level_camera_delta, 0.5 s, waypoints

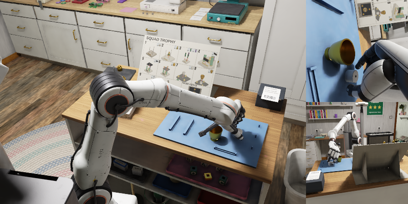R 320 827 888, 55 83 6, -11 0 99, 32, tips 21 30 176, 22 105 178, 9 62 105, -14 57 94, -31 56 85. Base. Camera 1650, -3 59 80, 100 5 0

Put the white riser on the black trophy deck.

R499506500500500500489t500507500i500491500m500500500r500500500l501499500 B500500500
